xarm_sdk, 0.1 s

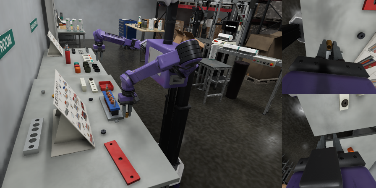R 398 -541 178, 0 0 -100, 100 0 0, 27. L 389 232 84, 1 0 -100, 100 -1 1, 20. Base. Camera 677 1049 635, -37 -82 -44, -93 37 8
right.set_servo_cartesian([397.9, -540.6, 178.3, -179.9, 0.0, 90.0])
right.set_gripper_position(241)
left.set_servo_cartesian([388.6, 231.8, 84.2, 179.5, 0.1, 89.7])
left.set_gripper_position(181)
base.move(0.0, 0.0, 0.0)

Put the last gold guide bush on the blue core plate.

right.set_servo_cartesian([398.1, -541.0, 178.0, -179.9, -0.1, 90.0])
left.set_servo_cartesian([402.7, 189.2, 140.1, 179.7, 0.1, 89.6])
left.set_gripper_position(0)
